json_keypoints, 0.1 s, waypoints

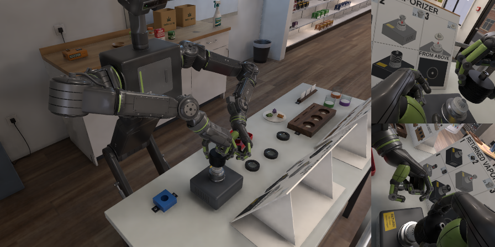R 460 -47 176, -1 0 -100, 65 76 -1, 45, tips 15 16 124, 24 75 125, 6 77 126, -10 43 56, -22 42 51. L 459 26 121, 0 -85 -53, -100 1 -1, 24, tips 17 -20 106, 16 -75 108, 6 -43 74, -10 -40 66, -21 -39 60. Base. Camera 871 -567 734, -61 57 -55, 70 72 -3
{"right": {"points": [461.7, -47.1, 296.3, 439.0, -71.8, 176.5, 481.7, -22.5, 176.0], "thumb": [14.9, 15.5, 124.2], "index": [24.3, 74.8, 125.4], "middle": [5.5, 76.8, 125.8], "ring": [-10.1, 42.8, 55.7], "little": [-21.9, 41.9, 50.9]}, "left": {"points": [458.9, 127.4, 184.9, 436.7, 25.9, 121.0, 480.6, 25.5, 121.3], "thumb": [16.6, -20.0, 106.4], "index": [16.3, -74.6, 107.6], "middle": [6.4, -43.2, 73.9], "ring": [-9.8, -39.9, 66.0], "little": [-21.0, -38.7, 59.8]}, "base": [0.0, 0.0, 0.000]}

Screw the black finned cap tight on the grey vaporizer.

{"right": {"points": [461.8, -49.1, 295.2, 443.7, -68.5, 175.4, 477.3, -29.9, 175.0], "thumb": [16.7, 44.6, 117.2], "index": [23.1, 61.9, 123.2], "middle": [5.3, 60.6, 120.8], "ring": [-10.2, 42.6, 55.8], "little": [-21.5, 41.9, 50.9]}, "left": {"points": [458.5, 124.8, 184.9, 436.5, 23.9, 119.9, 480.5, 23.8, 120.0], "thumb": [16.8, -19.2, 105.7], "index": [17.4, -75.5, 106.8], "middle": [6.4, -43.6, 73.2], "little": [-20.8, -38.6, 59.9]}, "base": [0.2, 0.6, 0.000]}
